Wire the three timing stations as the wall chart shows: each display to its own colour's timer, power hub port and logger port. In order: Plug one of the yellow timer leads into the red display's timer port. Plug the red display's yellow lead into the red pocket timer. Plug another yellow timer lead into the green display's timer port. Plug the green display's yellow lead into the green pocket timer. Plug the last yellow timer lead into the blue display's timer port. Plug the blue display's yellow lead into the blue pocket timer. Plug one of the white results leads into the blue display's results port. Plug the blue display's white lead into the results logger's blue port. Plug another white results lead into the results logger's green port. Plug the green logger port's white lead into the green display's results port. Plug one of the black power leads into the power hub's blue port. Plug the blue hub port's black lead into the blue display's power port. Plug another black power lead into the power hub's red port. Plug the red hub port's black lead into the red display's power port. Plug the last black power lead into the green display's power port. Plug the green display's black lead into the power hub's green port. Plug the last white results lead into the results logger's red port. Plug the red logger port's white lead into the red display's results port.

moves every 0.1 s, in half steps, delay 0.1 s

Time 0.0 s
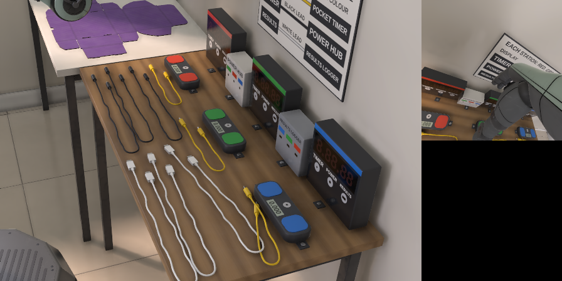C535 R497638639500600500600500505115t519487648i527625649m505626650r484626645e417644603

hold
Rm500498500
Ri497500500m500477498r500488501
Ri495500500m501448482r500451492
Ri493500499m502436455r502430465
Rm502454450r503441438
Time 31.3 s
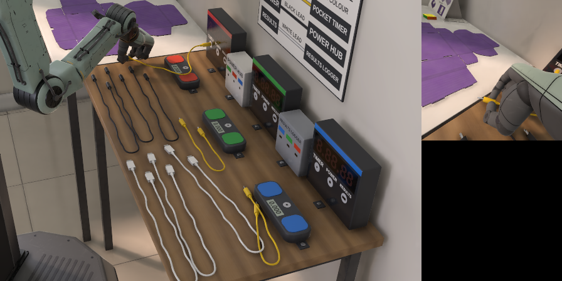C535 R443729684473594520561500579000t522541628i525566631m508553578r487550570e400695574

R500498500t501505497i501496497m500501499r500501498
R503482499t501510495i502492495r500501500
R505468498498498495500t501513494i502489494r500501500
R517464496491492484500
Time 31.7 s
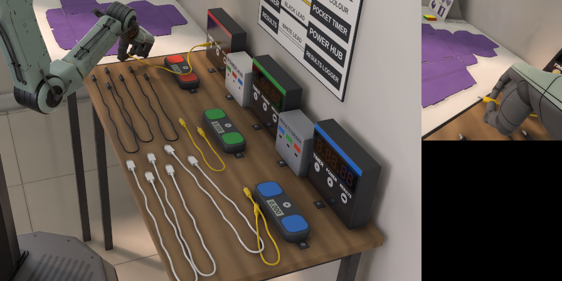C535 R444725683474595520560500580000t523542628i525566630m508554577r487551569e401695574

R531468492483486470500t502515493i503487493m500500499r500500499
R545474489478482457500t502517491i503484491
R552478485477480449500t502514493i503486493r500501499
R553480484478480445500t502517491i503484491
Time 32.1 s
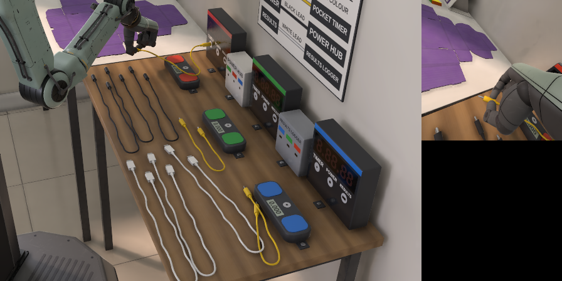C535 R454719680503600503549496587000t523543628i525566630m508554576r487551568e403693579

R553482484479480443500t502520488i504482488
R554486482481480442500t503522486i505479486
R554486482483480442500t503525484i505477483
R556488481485478443500t504527482i506475481
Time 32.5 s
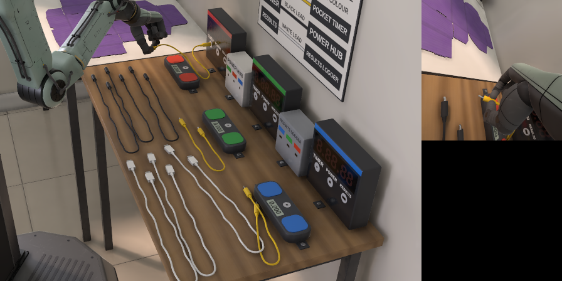C535 R468715676546589493532491594000t523543628i525566630m508554576r487552567e401694578

R556490481485476443500
R556492481487474444500
R555494480488472446500
R552494481490474452500
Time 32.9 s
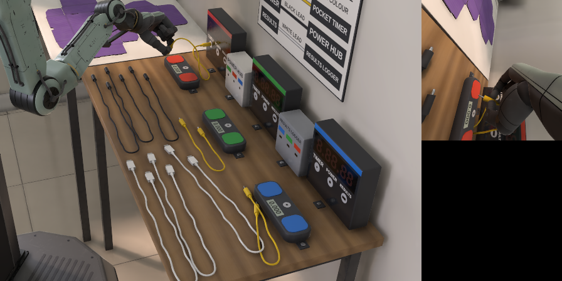C535 R483712672579561497508493599000t523543628i525566631m508554576r487552567e398696570

R547496483492476459500
R533498487495482468500
R521498491498488478500
R510500495500494489500t503525484i505476483
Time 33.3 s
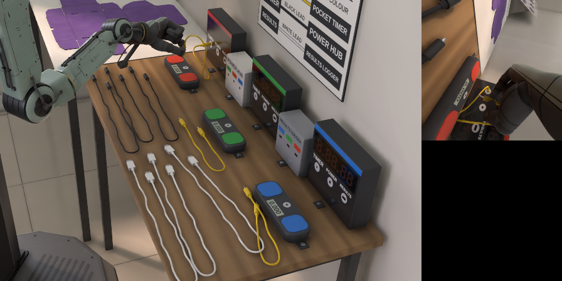C535 R491710670591540507493498600000t523543628i525566631m508554576r487552567e395696565

Rt503521487i505479486m500501498r499500499
Rt502518490i504483489m500501497r499501498
Rt501514492i503487492
Rt501512493i503488493m501500500
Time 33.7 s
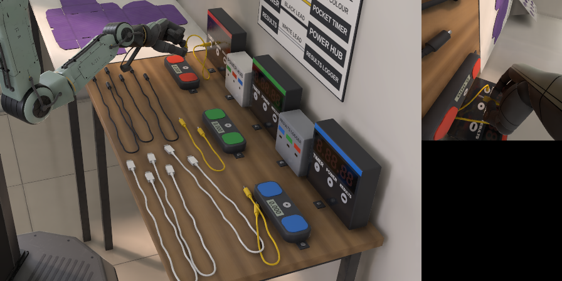C535 R491710669592539508492498600000t523543628i525566631m508555573r486553566e395696564

R500502500m500500501r500500501
R503516499
R506530500498500499500
R504534500
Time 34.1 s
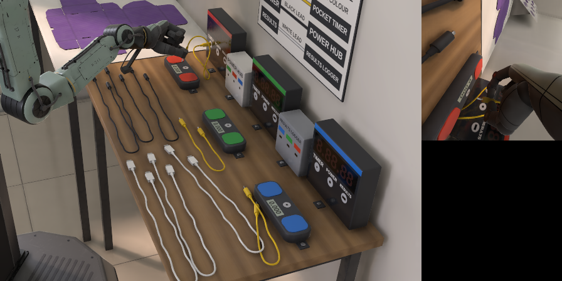C535 R492713669592539508493498600000t522543629i532564630m508555574r486553567e395696564

R502528501t503513492m500500501r500499500
R500522500
R500518500
R500510500t504514492i495489493
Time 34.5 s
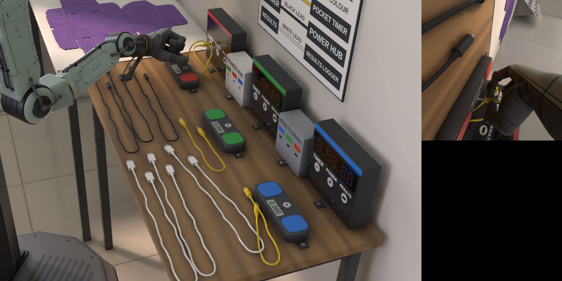C535 R492718670592539508493498600000t522543629i532564630m508555575r486552567e395696564

Rt505515491i495488492
Rt506518489i496485490
Rt507521487i498482488
Rt508522486i502480486
